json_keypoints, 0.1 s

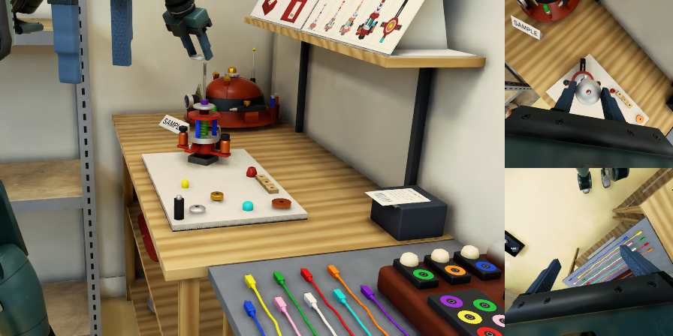R 381 -169 1176, 0 0 -100, 0 100 0, 110. L 243 682 1073, 22 45 -86, 90 -44 0, 45. Base. Camera 659 -739 1273, -18 93 -32, 98 20 4
{"right": {"points": [381.2, -168.7, 1296.1, 381.1, -233.6, 1176.1, 381.2, -103.6, 1176.1]}, "left": {"points": [217.2, 627.9, 1177.1, 272.8, 668.2, 1073.4, 214.0, 696.7, 1073.5]}, "base": [0.0, 0.0, 0.000]}

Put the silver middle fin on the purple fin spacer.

{"right": {"points": [381.1, -168.8, 1296.1, 381.0, -233.8, 1176.1, 381.0, -103.8, 1176.2]}, "left": {"points": [217.6, 630.8, 1177.4, 269.0, 673.2, 1073.7, 218.6, 697.7, 1073.9]}, "base": [-0.1, 0.1, 0.000]}
